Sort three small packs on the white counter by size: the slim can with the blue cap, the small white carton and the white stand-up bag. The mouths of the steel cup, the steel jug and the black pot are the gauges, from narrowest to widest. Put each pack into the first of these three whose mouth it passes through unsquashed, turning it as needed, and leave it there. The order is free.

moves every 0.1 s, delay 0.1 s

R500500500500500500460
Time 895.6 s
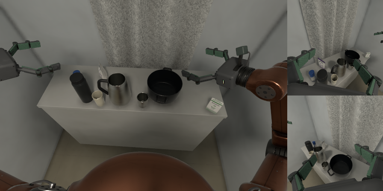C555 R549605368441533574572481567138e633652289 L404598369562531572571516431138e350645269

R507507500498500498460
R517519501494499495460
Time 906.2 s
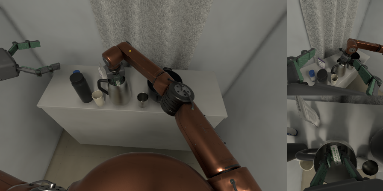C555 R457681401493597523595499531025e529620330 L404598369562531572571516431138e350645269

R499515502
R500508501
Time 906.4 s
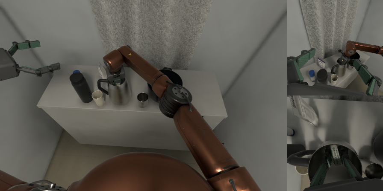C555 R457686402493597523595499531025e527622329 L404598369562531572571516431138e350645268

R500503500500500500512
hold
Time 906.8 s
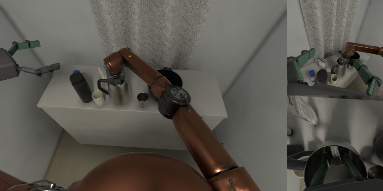C555 R456688402493597523595499531030e527623329 L404598369562531572571516431138e350645269

hold
hold
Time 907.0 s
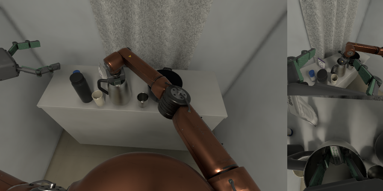C555 R457688402493597523595499531037e527623329 L404598369562531572571516431138e350645269

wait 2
R501484496 L495511508498501502460
R503468492e513492505 L488523516495502504460
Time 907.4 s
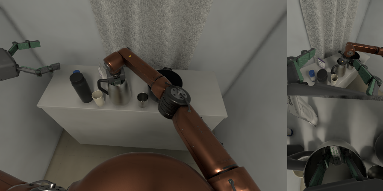C555 R457688402493597523595499531037e527623329 L404598369562531572571516431138e350645269

R504449488 L481537527492503506460
R505439485 L476544533490504507460
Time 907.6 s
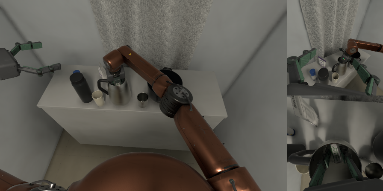C555 R457683401493597524595499531037e528621330 L402602372563535570569516430130e350645269

R505433483 L474548536489504508460
R507431482 L472549538489504509460
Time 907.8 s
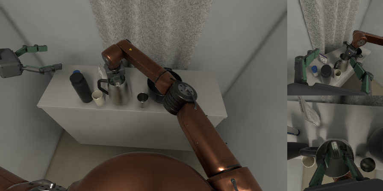C555 R458673398493597524595500531037e532619331 L398610378563541566567514427113e351644271

R518437481500500500500 L472549538489503509460
R532445481501500500500 L472550538489503509463
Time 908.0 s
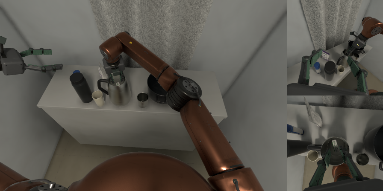C555 R459662396493597524595499531037e535614332 L394618384563548561564512424095e351642275

R550462482503500501500 L473550538489503509500
R562476483504500501500 L473549539489504510500
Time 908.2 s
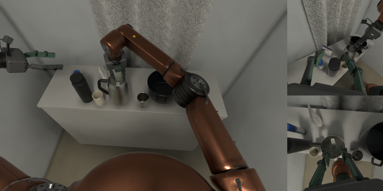C555 R464653393493596525595499531037e540610334 L389626390562555557562510422077e353639280

R569488484504500501500e576512504 L473549539489504510500
R571493484504500501500e577516498 L473549538489503510500
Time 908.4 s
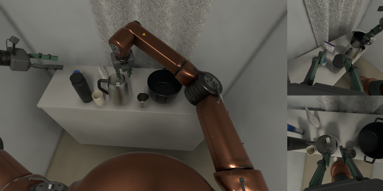C555 R474649390492595529595499531037e552610335 L384634396561561551559508420063e354637286

R572495485504500501500 L473550538490503509500
R572495485504500501500 L474551536490503509500
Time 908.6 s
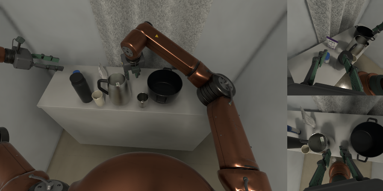C555 R485648388491594531595499531037e564612335 L380642402559567545557506418063e358634293

R572495485504500501500 L480550530490503509500
R572495485504500502500 L487548523491502509500
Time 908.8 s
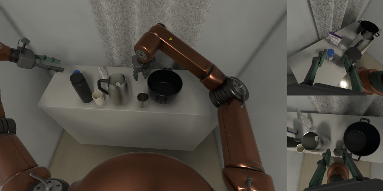C555 R497647386490593534595499531037e577615334 L375651408557572540554503416063e362631301

R572495485504500502500 L496541515492502508500
R571494484504500502500 L503533510494501507500
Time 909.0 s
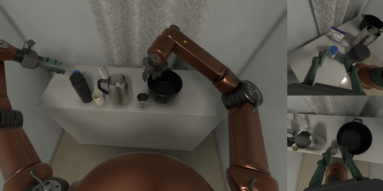C555 R508647383489592537595499531037e589616331 L373659412555576535553501415063e368628308

R571494484505500501500 L506520506
R571494484505500501500
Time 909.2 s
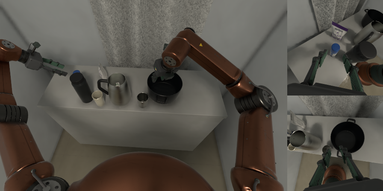C555 R519646381487591540595500531037e600617326 L374664413553579532552500414063e371627313

R571494485505500501500e560507457
R571494485504500501500
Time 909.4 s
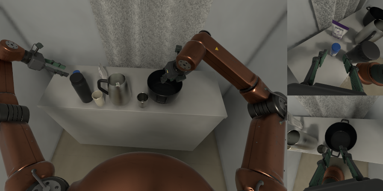C555 R531645379487589543595499531037e611618320 L374666414551580531552500415063e372627314

R571494485504500501500
R571495485505500501540
